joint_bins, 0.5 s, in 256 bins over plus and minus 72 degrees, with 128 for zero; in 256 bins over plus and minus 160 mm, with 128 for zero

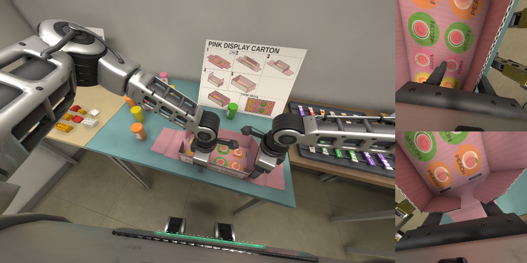R joints 80 52 -107 123 70 -73 9, 332 -184 27, 0 0 -100, 92 -40 0, 80. L joints 94 9 -123 106 84 -58 -5, 334 6 14, 1 0 -100, -97 22 -1, 65. Torso joints 414. Base. Head 6 52. Camera 112 8 480, 61 6 -79, 10 -99 0

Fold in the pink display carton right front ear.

126 109 130 120 129 126 123 243 128 128 128 128 128 128 128 152 128 128 128 128 128 128
